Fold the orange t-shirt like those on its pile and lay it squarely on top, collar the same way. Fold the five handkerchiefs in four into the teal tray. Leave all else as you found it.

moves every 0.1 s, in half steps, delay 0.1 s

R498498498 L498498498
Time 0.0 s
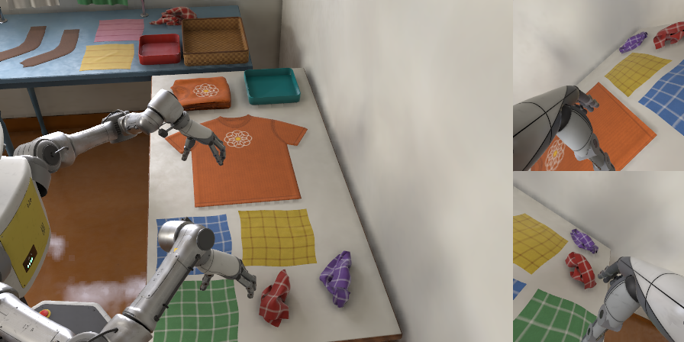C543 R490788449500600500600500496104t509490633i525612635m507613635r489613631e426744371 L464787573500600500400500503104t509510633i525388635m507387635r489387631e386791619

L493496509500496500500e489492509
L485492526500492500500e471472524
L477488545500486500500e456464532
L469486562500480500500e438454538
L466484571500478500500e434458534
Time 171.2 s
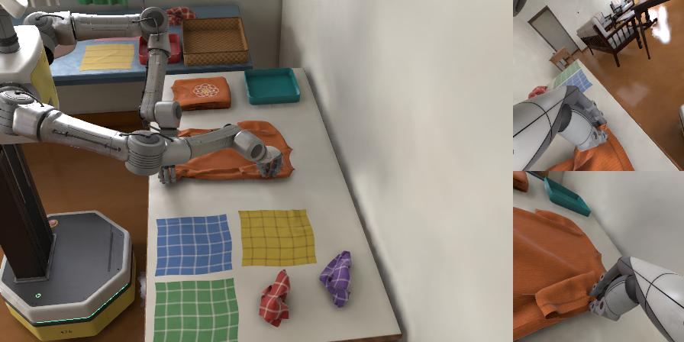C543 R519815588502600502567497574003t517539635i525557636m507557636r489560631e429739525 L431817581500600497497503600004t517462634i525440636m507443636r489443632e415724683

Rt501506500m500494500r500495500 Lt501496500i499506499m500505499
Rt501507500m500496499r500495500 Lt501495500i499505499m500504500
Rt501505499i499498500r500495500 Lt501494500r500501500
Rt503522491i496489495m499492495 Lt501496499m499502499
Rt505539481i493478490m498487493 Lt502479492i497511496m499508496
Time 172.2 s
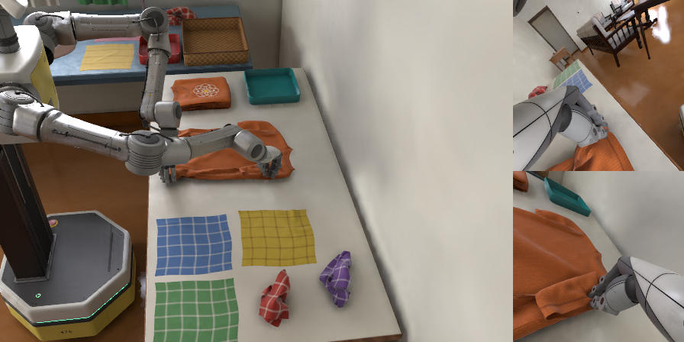C543 R519815588502600502567497574000t517544635i526554636m507552636r489551632e429739525 L431817581500600497497503600000t517458635i525446636m507447636r489448631e415724683

Rt507547472 Lt507453472
Rt507546472 Lt507453472
R496492502t507546472 L496496500t507453472
R497482504t507546472 L496490502498500500500t507453472
R497470508498500502500t507546472 L496482502t507453472
R496462513t507546472 L497476504496500500500t507454472
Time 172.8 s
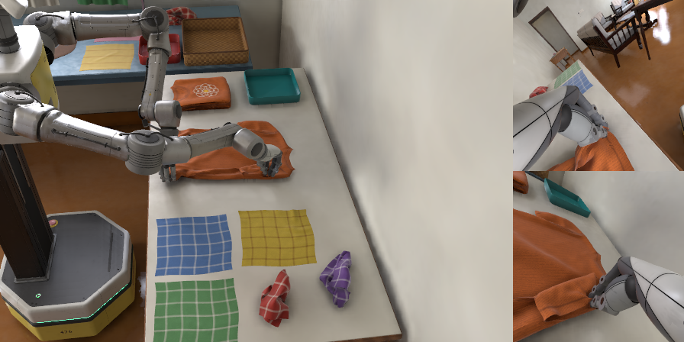C543 R519813589502600502567497574000t517544635i526554636m506551636r489551632e429738525 L431816581500600496497504600000t517458635i525446636m507447636r489448631e415723683

R496460517498502502500t507546472 L497474506t507454472
R496460519t507546472 L497474506498500498500t507454472
R495464523498500500500t507546472 L495476507496500499500t507453472
R495468523t507546472 L495478509t507454472
R495470525t507546472 L497478510496500500500t507454472
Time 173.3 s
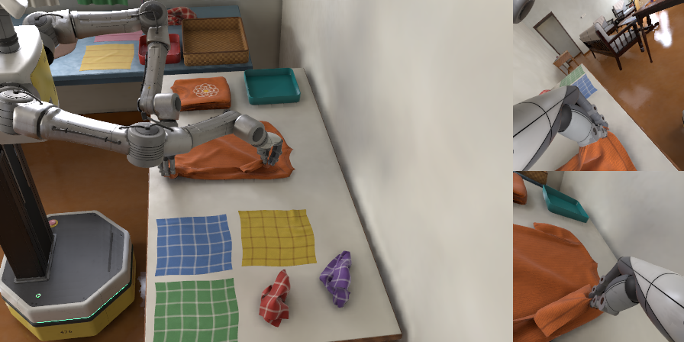C543 R518804594500600501568499574000t517544635i526554636m506551636r489551632e430733526 L431809583500600493497507600000t517458635i525446636m507447636r489448631e414720686

R493472527t507546472 L495478511494500501500t507453472
R492472531t507546472 L494480515492500501500t507453472
R492472535t507546472e508482531 L494482519492500499500t507454472
R490476537t507546472e508486531 L494484521492500499500t507454472
R491476539t507546472 L494484521492500501500t507454472
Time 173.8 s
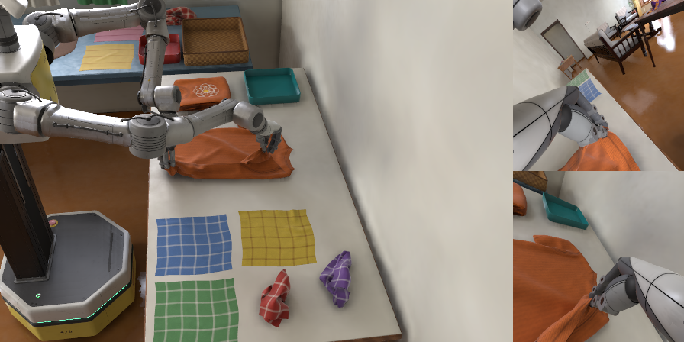C543 R518797602500600501568499574000t517544635i526554636m506551636r489551632e431728530 L430804586501599487497513599000t517458635i525446636m507447636r489448631e412717693

R490482535t507546472 L494486521494500501500t507454472
R492484529500500500500t507546472 L494488517496500500500t507454472
R493492521t507546472 L495494511498500500500t507454472
Rt507546472 Lt507454472
Rt507546472 Lt507454472
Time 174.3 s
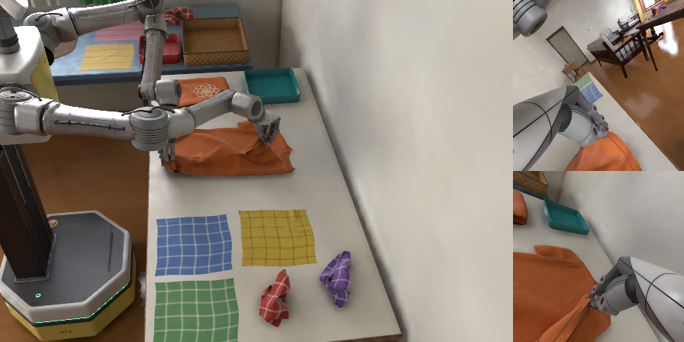C543 R516793610500600500568500574000t517544635i526554636m506551636r489551632e432726535 L430801591500598483497517598000t517457635i525446636m507447636r489448631e410715698

Rt507546472 Lt507454472
Rt507546472 L494498501t507454472
Rt507546472 Lt507454472
Rt507546472 Lt507454472
Rt507546472 Lt507454472
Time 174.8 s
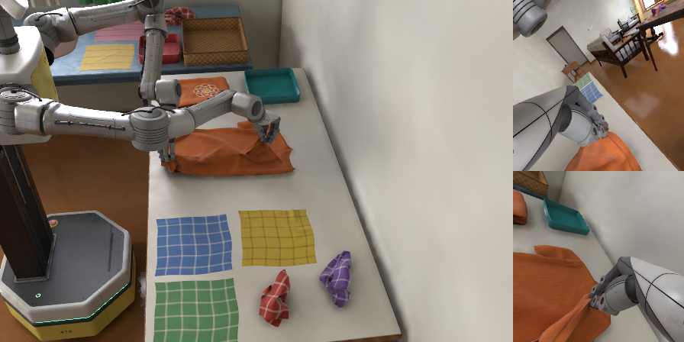C543 R516793610500600500568500574000t517544635i526554636m506551636r489551632e432726535 L430801591500599483497517598000t517457635i525446636m507447636r489448631e410714698

R496498499t507546472 L496500499t507454472
Rt507546472 Lt507454472
Rt507546472 Lt507454472
Rt507546472 Lt507454472
Rt507546472 L496500499t507454472
R496504502t507546472 L495504491498500498500t507454472
R495512509t507546472 L496510482t507454472
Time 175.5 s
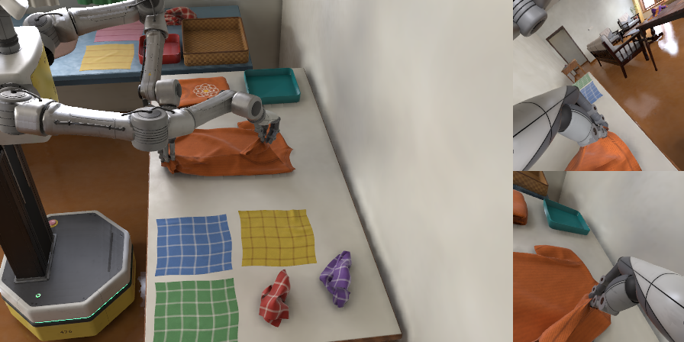C543 R516794610500600500568500574000t517544635i526554636m506551636r489551632e432726535 L430802590501598482497518598000t517457635i525446636m507447636r489448631e410716698

R496518515t507546472 L496518480496500500500t507454472
R494522517498500500500t507546472 L496522480t507454472
R494522519t507546472 L494522487494500499500t507454472
R493522521496500500500t507546472 L493518495492500499500t507454472
R493522523496500502500t507546472 L495514509490500499500t507454472
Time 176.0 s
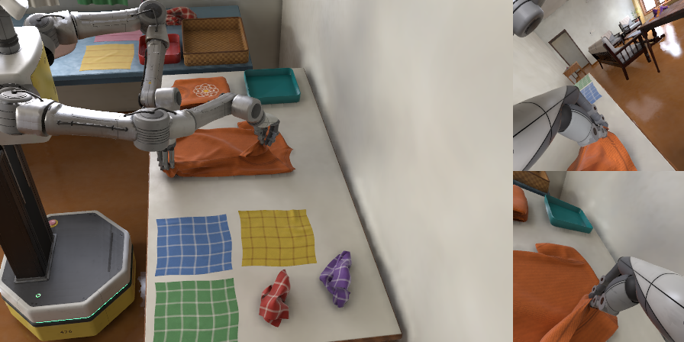C543 R516800613499600499568501574000t517544635i526554636m506551636r489551632e432729539 L430807586500598479497521598000t517457635i525446636m507447636r489448631e410724697

R493520523496500502500t507546472 L497512523486500498500t507454472
R493522521496500502500t507546472 L494512531482498498500t507454472
R493522521496500502500t507546472 L494512535482500500500t507454472
R494522519496500502500t507546472 L496512533486500500500t507454472
R494524517496500502500t507546472 L495512529488500499500t507454472
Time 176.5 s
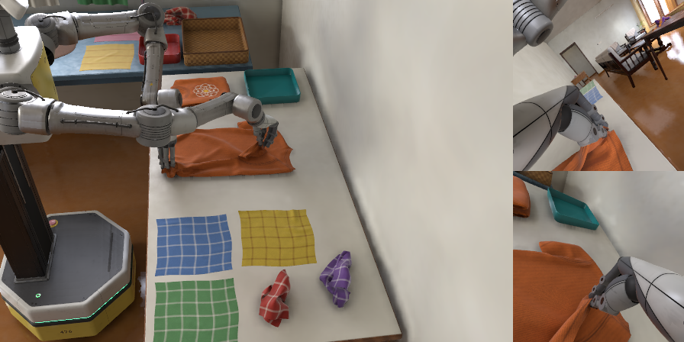C543 R515807620496600495567506574000t517544635i526554636m506551636r489551632e432735550 L430811593501593464497536593000t517457635i525446636m507447636r489449631e405731707

R492526515496500502500t507546472 L493514527488500499500t507454472
R494524515496500502500t507546472 L495512527490500499500t507454472
R495520511496500502500t507546472 L495510523492500501500t507454472
R493514509t507546472 L496506515494500501500t507454472
R492506503498500500500t507546472 L497502506t507454472
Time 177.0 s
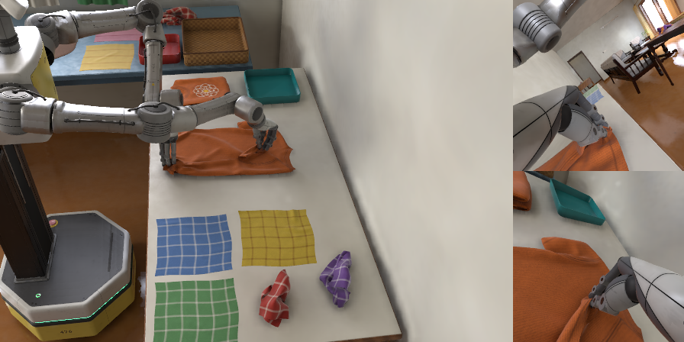C543 R514814624493599492567510573000t517544635i526554636m506551636r489551632e430739560 L429814600502590456497544590000t517457635i525446636m507447636r489449631e404729711

Rt507546472 Lt507454472
Rt507546472 Lt507454472
R496496499t507546472 Lt507454472
Rt507546472 Lt507454472
Rt507546472 Lt507454472
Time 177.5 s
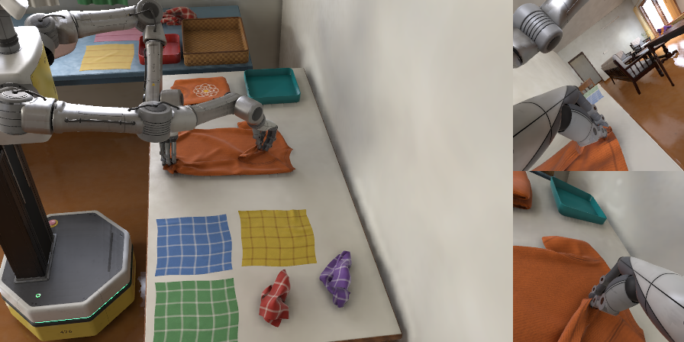C543 R514814624493599492567511573000t517544635i526554636m506551636r489551632e430739561 L429814600501590456497544590000t517457635i525446636m507447636r489449631e404729711

Rt507546472 Lt507454472
Rt507546472 Lt507454472
R496496497t507546472 L496500497t507454472
R495496495t507546472 L497500494t507454472
R494496497t507546472e497498510 Lt507454472
Rt507546472 Lt507454472
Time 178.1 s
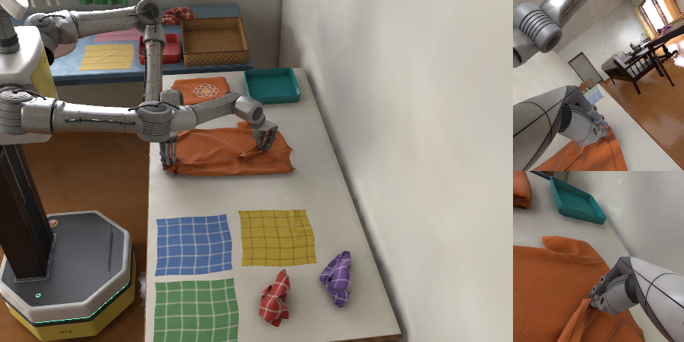C543 R514814624493599492567511573000t517544635i526554636m506551636r489551632e430739561 L429814599501590456497544590000t517457635i525446636m507447636r489449631e404729710

Rt507546472 L496498499t507454472
Rt507546472 Lt507454472
Rt506541476i492476488m499489493r500502500 L496498500t506459476i494523488m498512492r500498501
R494496501t501519490i497494496m500504497r500512501 L497498504t502481490i498505496m499498497r500490501
R495496505t498490499i500514500m500520500r500518501 L497498506t498508499i500485501m499482501r500477502
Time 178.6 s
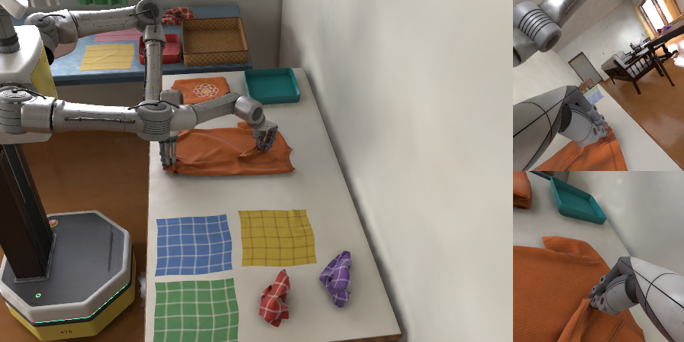C543 R514814624493599492567511573000t517544635i526554636m507552636r489552631e430738561 L429814600501590456497544590000t517457634i525446636m509447636r489447632e404729710

R493496505t497479500i500521500m499524500r500520500 L497496506t497519500i500479500m499478500r500482500
R493496505t496475501i500523500m499522501r500512499 L497496506t496523501i499478499m499478500r500483499
R494496503t497484501i499514500m500510500r500510499 L497498506t497515501i499487499m499490499r500493499
R494496503t499496500i499504499m500502500 L497498506t499505500i500496500
R494496503 L497498506t500499500m500501500r500499500
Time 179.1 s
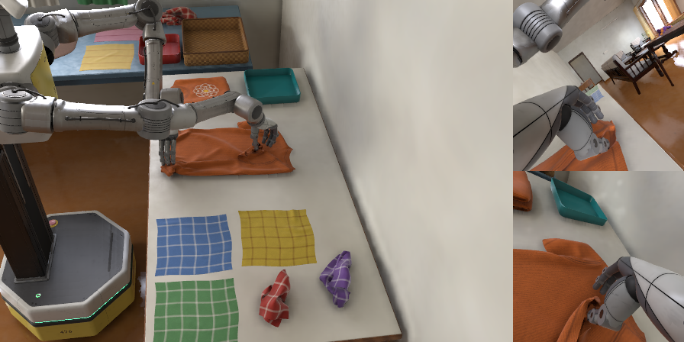C543 R514814626493599492567511573040t514523634i525579636m506578635r489576631e430739563 L429814602501590456497544590039t514477634i524422635m506422635r489423632e403727711

R493496505r500501500 L497498506t500499500
R493496505i500499500 L497498506t500499500i500501500
R493496505 L497498506
R493496505 L497498506
R494496503 L497498506
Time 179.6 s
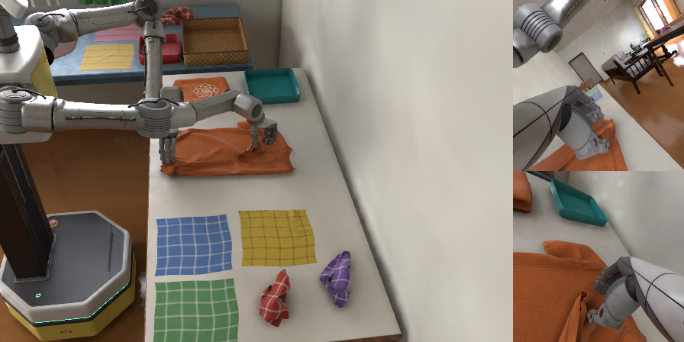C543 R513813628493599492567511573037t514524634i525577635m506577635r489578631e430739565 L429813605502590456498544590037t514476634i525423636m506423635r489423632e403725712

R494496503 L497498506
L497498504
R494496499
L498498498
hold
hold
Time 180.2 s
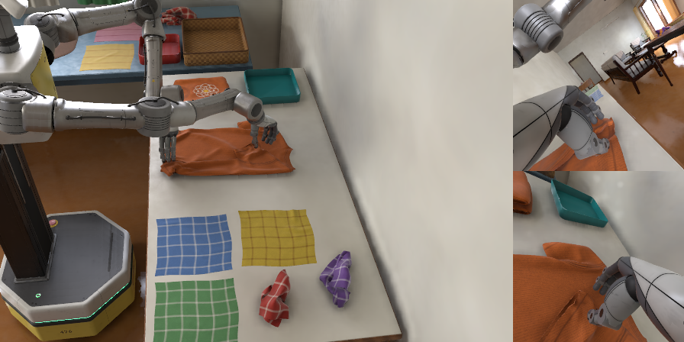C543 R513813628493599492567511573037t514524634i525577635m506577635r489578631e429739566 L429813606501590456497544590037t514476634i525423636m506423635r489423632e402724713

hold
hold
R492496497
hold
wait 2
R494482499504500498500 L496480502506498499500
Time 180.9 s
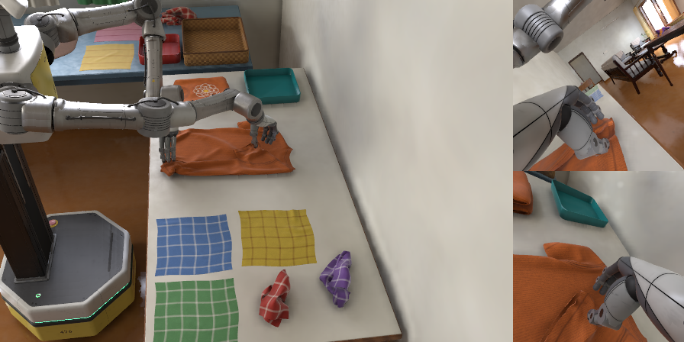C543 R513813629493599492567511573037t514524634i525577635m506577635r489578631e429739565 L429813606501590456497544590037t514476634i525423636m506423635r489423632e402724713

R492468501507500495500 L497462506512494501500
R490454499511500491500 L497448512518492502500
R488448497511500491500e507468445 L496444519520490502500
R485450496509502493500 L497450523519484504500
R483456496 L497462529515480504500
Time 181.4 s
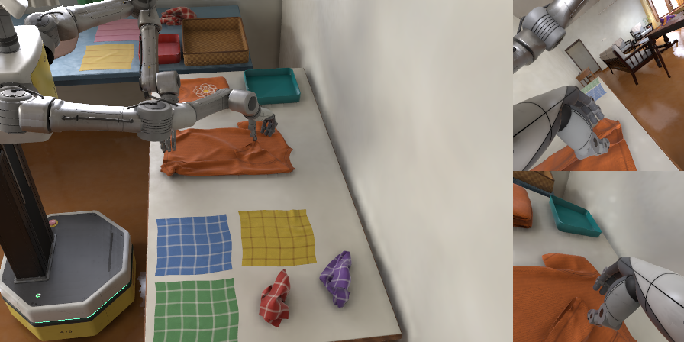C543 R512803629500600499568501574037t514524634i525577635m506577635r489578631e432733553 L429802610503595469490531594037t514476634i525423636m506423635r489423632e398719719

R479460493502502500500 L503468538513478504500
R476460489500504500500 L507470541511478505500
R470462482500504502500 L507472543511478505500
R465464476500504502500 L510474547513478504500
R462466472 L515476553513480504500
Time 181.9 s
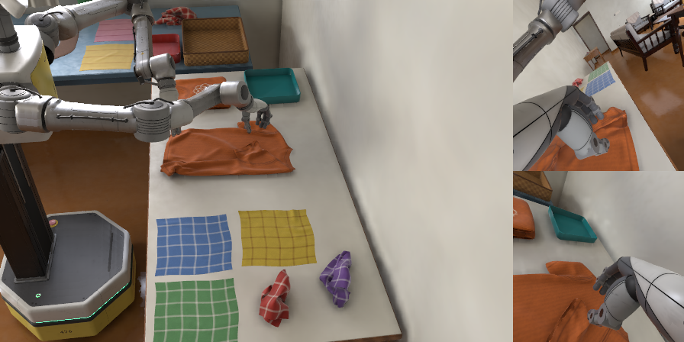C543 R506793626500600500570500571037t514524634i525577635m506577635r489578631e433724542 L431794622504598481469519593037t514476634i525423636m506423635r489423632e388721730

R458468469500502502500 L517478558513478504500
R453472465500504502500e491476447 L518482562513478504500
R449474462e489476445 L520486568513478504500
R445478458500502502500e487482443 L523488574513478504500
R444482454500504502500e485484443 L525490573513480504500
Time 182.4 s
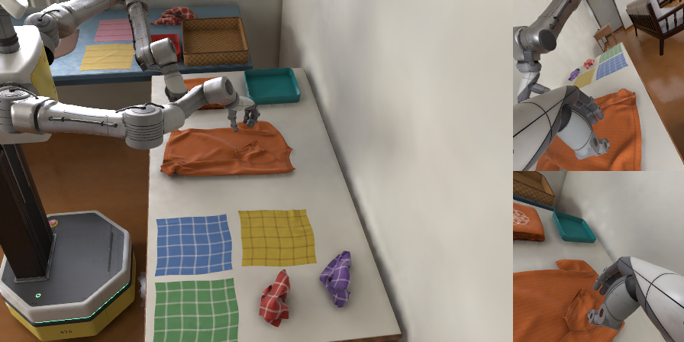C543 R494785617501600500572499569037t514524634i525577635m506577635r489578631e431717526 L437789641502600492449508586037t514476634i525423636m506423635r489423632e381713737

R451488460 L522492564510482503500
R462494468 L516496548508486503500
R478498483 L507498527
L503498508502498500500
hold
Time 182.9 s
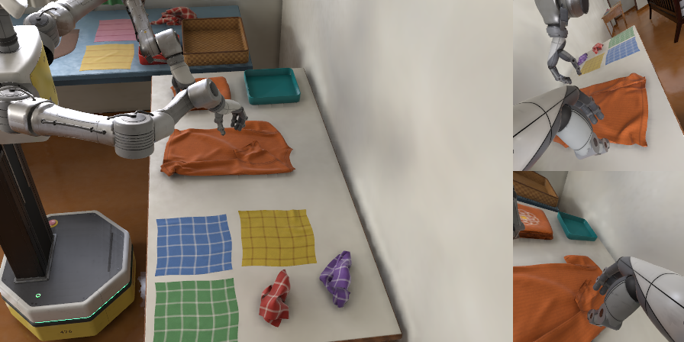C543 R485783610500600500573500568037t514524634i525577635m506577635r489578631e427715513 L441788654500600499439500579037t514476634i525423636m506423635r489423632e375707740

R498498498
hold
hold
R500498498
R502500500
hold
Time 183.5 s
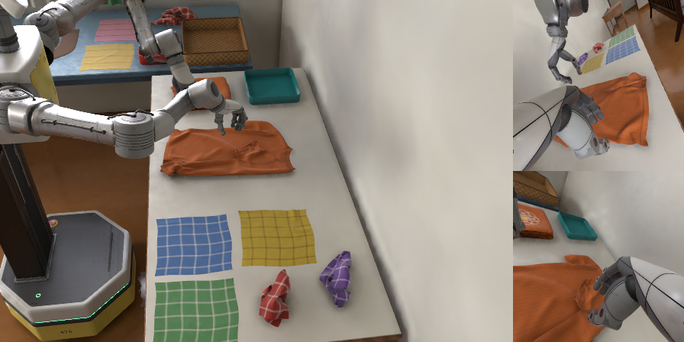C543 R485783609500600500573500568037t514524634i525577635m506577635r489578631e427715513 L441788654500600500439500579037t514476634i525423636m506423635r489423632e375707740

R498498498500502500500
R498498498
hold
B503499500
B512497500
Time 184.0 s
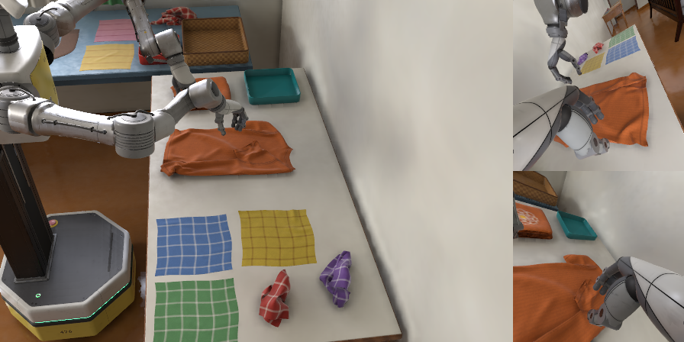C543 R485783610500600500574500568037t514524634i525577635m506577635r489578631e427715514 L441788654500600500439500579037t514476634i525423636m506423635r489423632e375707740

B523494500
B527493500
B523494500
B513496500
hold
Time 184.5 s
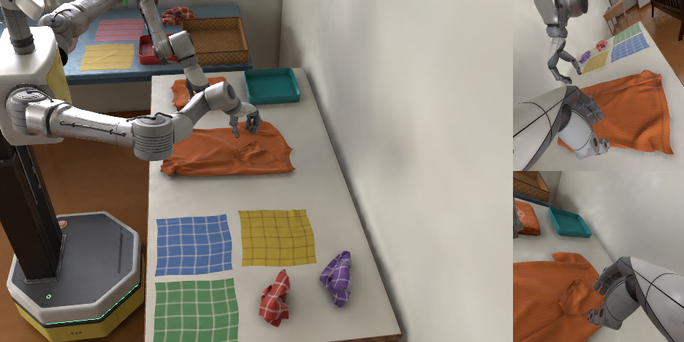C543 R498785608499600500574501567037t514524634i525577635m506577635r489578631e439715512 L455789653499600500439500579037t514476634i525423636m506423635r489423632e387707739

hold
hold
hold
hold
hold
